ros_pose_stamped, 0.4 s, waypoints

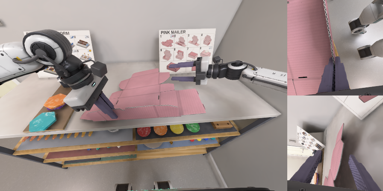R 611 -187 126, 50 80 -33, -9 -33 -94, 70. L 362 102 102, -3 -30 -95, -99 16 -2, 2. Base. Camera 150 -4 422, 70 -3 -72, -4 -100 0
right_pose: {position: {x: 0.6111, y: -0.1872, z: 0.1256}, orientation: {x: -0.795, y: 0.187, z: -0.188, w: 0.546}}
right_gripper: {position: 0.0696}
left_pose: {position: {x: 0.3621, y: 0.1023, z: 0.1017}, orientation: {x: 0.640, y: -0.753, z: 0.106, w: 0.111}}
left_gripper: {position: 0.0023}
base: {forward: 0.0000, left: 0.0000, turn_left: 0.000}

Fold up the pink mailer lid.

right_pose: {position: {x: 0.6506, y: -0.0981, z: 0.0829}, orientation: {x: -0.804, y: 0.088, z: -0.037, w: 0.587}}
left_pose: {position: {x: 0.3623, y: 0.1027, z: 0.1018}, orientation: {x: 0.639, y: -0.752, z: 0.110, w: 0.114}}
left_gripper: {position: 0.0004}
base: {forward: 0.0001, left: 0.0001, turn_left: 0.000}
